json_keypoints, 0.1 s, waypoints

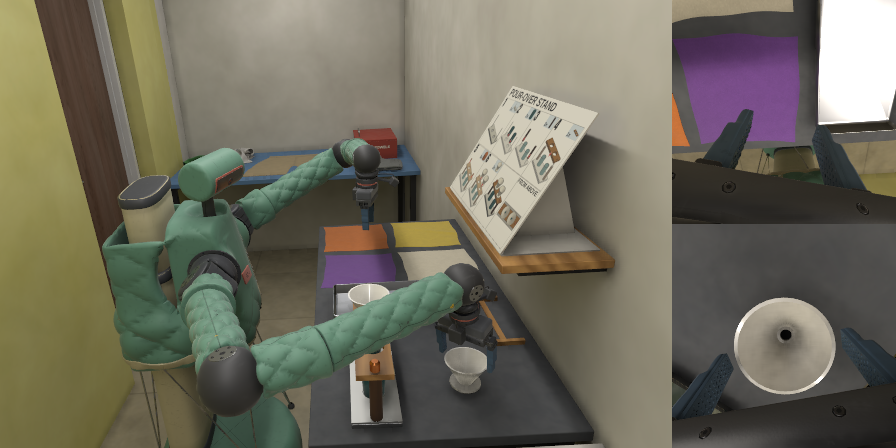R 714 -548 910, 12 12 -98, 71 -70 0, 110. L 558 -12 1042, 0 0 -100, -34 -94 0, 61. Base. Camera 398 -1450 1626, 4 93 -38, 100 -6 -6
{"right": {"points": [699.4, -562.4, 1027.7, 668.1, -502.1, 909.5, 760.0, -593.4, 909.6]}, "left": {"points": [557.9, -12.1, 1162.0, 543.7, -50.5, 1042.2, 571.4, 25.7, 1041.9]}, "base": [0.0, 0.0, 0.000]}

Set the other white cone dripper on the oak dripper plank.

{"right": {"points": [701.4, -559.4, 1015.8, 670.1, -499.0, 897.6, 761.9, -590.4, 897.6]}, "left": {"points": [557.1, -11.9, 1162.2, 543.3, -50.4, 1042.3, 571.5, 25.6, 1042.1]}, "base": [-0.3, 0.5, 0.000]}
